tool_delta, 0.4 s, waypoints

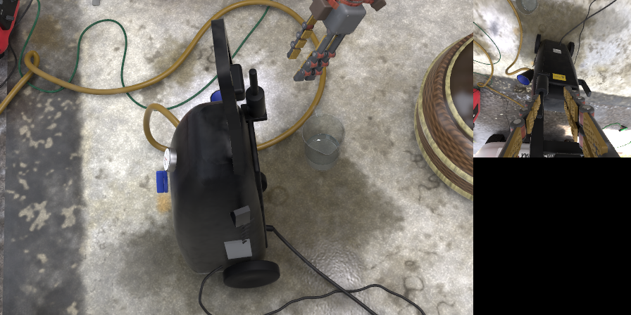R 39 1181 816, -44 88 -17, 37 1 -93, 44. Camera 1918, -7 89 46, 100 7 0

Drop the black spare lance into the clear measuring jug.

R488470534503487508500
